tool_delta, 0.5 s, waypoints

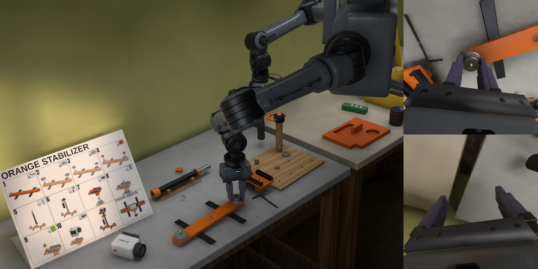R 189 945 2053, 0 100 0, -30 0 -96, 94. L 54 1008 1506, 0 100 0, -97 0 -24, 31. Base. Camera 1049, -3 46 89, 100 6 0

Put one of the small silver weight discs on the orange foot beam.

R500500500 L500500500500500500511 B500500500
